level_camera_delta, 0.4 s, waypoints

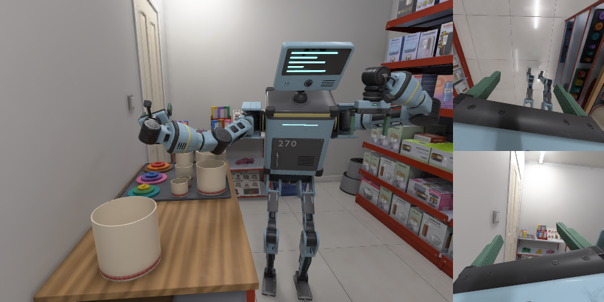R -309 107 1101, -10 -29 95, 95 -31 0, 110. L 547 184 941, 0 100 0, -99 0 14, 110. Base. Camera 516, 0 26 97, 100 1 0

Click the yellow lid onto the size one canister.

R435575565450493485500 L500500500 B500500500
